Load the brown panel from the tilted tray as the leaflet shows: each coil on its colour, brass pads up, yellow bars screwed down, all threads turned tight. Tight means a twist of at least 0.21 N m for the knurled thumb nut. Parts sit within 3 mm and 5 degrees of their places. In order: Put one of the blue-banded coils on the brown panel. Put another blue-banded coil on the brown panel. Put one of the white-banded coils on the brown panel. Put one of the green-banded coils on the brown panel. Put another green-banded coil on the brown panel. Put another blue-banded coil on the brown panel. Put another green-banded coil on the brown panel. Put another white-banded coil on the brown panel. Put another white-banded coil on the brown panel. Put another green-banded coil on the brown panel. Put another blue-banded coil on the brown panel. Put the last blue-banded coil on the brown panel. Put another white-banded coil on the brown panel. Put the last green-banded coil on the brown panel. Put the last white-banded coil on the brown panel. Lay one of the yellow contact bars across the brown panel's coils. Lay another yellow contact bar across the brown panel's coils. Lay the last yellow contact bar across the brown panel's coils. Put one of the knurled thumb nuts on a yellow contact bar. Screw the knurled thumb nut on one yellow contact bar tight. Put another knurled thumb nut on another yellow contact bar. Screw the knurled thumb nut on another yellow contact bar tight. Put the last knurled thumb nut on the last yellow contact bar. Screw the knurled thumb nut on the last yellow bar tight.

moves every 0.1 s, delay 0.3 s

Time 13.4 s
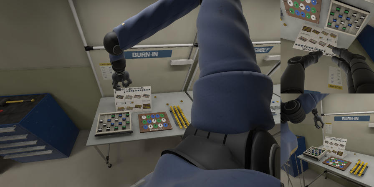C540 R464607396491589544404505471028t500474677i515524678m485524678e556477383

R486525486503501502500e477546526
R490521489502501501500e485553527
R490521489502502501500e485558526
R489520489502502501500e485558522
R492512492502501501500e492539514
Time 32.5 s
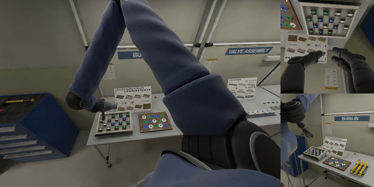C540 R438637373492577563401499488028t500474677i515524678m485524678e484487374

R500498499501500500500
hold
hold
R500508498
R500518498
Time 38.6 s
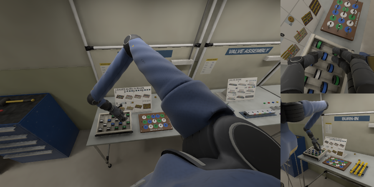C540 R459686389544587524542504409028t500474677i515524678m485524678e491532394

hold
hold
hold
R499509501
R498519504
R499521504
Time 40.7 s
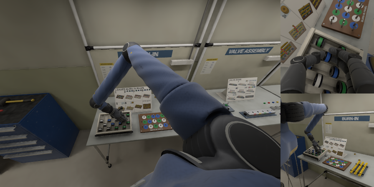C540 R459694391543587525543505410012t500482675i515513676m485520678e489537394

R529468517506500508500
R535475524506500509500
R537481527506500509500e561482510
R538490528507500509500e561490509
R536501526507500509500e561504509
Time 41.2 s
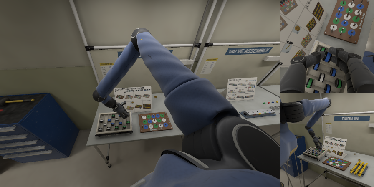C540 R469677396533589533542517411012t500482675i515512676m485520678e512521399

R526520519507500509500e556532512
R516538511507499509500e541548512
R509548504508499509500
R502549499508499509500
R500543496506500508500e522551505
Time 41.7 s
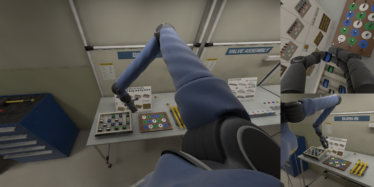C540 R484680410517589543537534414012t500482675i515512676m485520678e539528404

R500535496505500507500e534554502
R502524497504499505500e531543502
R502515498503499504500e524528499
R499508498e519520498
R499504498m500489496e517515499
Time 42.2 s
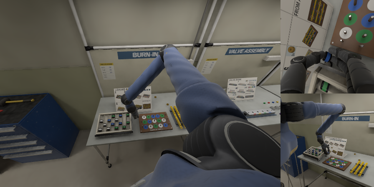C540 R486703410506585552531548418012t500482675i515512676m485520678e549553406

Re512509499
hold
R499498498501500501500
hold
hold
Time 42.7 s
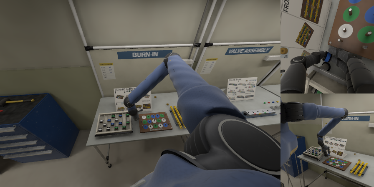C540 R486707410503584554531550419012t500482675i515512676m485520678e554559406

R498506499e505512498
R497514499500500499500e508523499
R498514499e510526497
R499508499t500504499m500492497e510518497
Rt500501500m500497499e508509498
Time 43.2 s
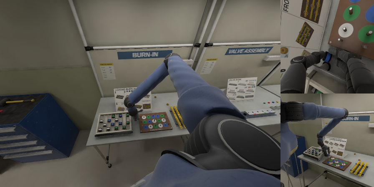C540 R485709410503584554530551419012t500482675i515512676m485520678e555564406

Rt500499500i500501500m500501500
Rt500499499i500502500m500503500
Rt500499499i500503500m500503500
hold
R500499498t500497500i500504500m500503500
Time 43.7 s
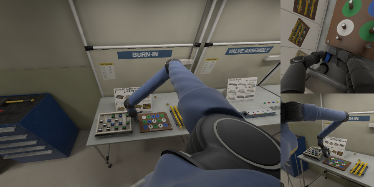C540 R485712411503584554531551419014t500480676i515513676m485521678e557568405

R499497490i500506500m500501500e506509498
R497495483499500500500t500495501i500507501m500504501e511516497
R497495486492500500500t500495501i500508502e518507496
R497496494485500501500t500494501i500508502m500504500
R497498502481500502500t500494501i500507501m500504500
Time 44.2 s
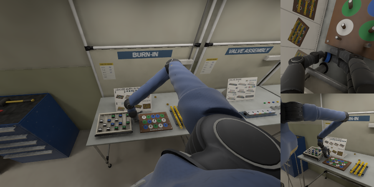C540 R485712408503584554531550419022t500477675i515518676m485524678e559572405

R496500506480500502500i500505501
R496501507480500502500t500495500i500506500m500505500
R496501507480500502500
R497502506481500502500
R498503504482500502500
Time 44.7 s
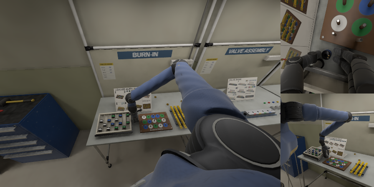C540 R483712407502596528530526408037t500469677i515528678m485529678e570568403

R499502502488500502500
R499499500
hold
hold
R499500498t500504500i500496500m500495500
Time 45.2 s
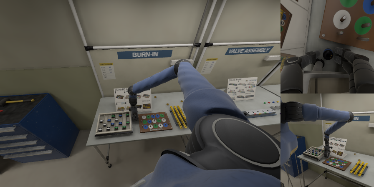C540 R482715409500600500530500405044t500466676i515532678m485533678e573569402

Rt500512500i500489500m500488500
R499500499i500489500m500488500
Rt500502500i500499500m500498500
Rt500504499i500497499m500496499
R500499498t500507497i500494498m500494498
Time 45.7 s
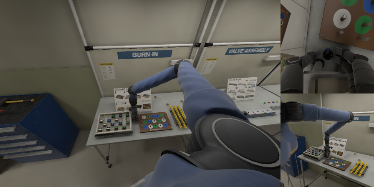C540 R481715409500600500530500405030t500473677i515526678m485526678e573569403

Rt500510497i500492498m500492498
Ri500493498
R500497499
R500488499
R502477499500501500500m500493497e506487500
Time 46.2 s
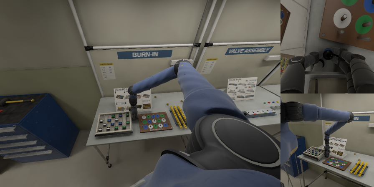C540 R481715409500600500530500405023t500477676i515523677m485522678e573569403

R509467499500502500500
R518463499500503500500
R533469500500504500500
R545478500500505499500
R552486501499505499500
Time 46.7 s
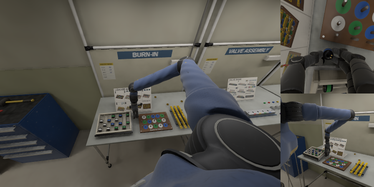C540 R486703409499600500527500404023t500477676i515523677m485522677e580562401

R552490501499504500500e549494480
R552492501500504500500e548495478
R552492501500504499500e546495477
R552494500500504499500e545497475
R549496501500504500500
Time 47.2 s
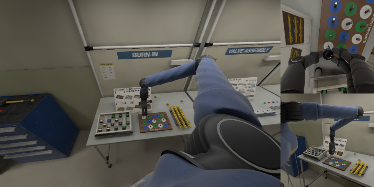C540 R512696410499600500519500402023t500477676i515523677m485522677e606558391

R537502500500503500500
R523507500500502499500
R509506500
R501504499
R499502499
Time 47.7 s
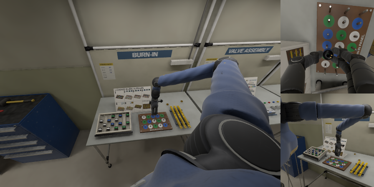C540 R533696412499600500513500401023t500477676i515523677m485522677e624558381

R500501498
R501500498
R500500498
hold
hold
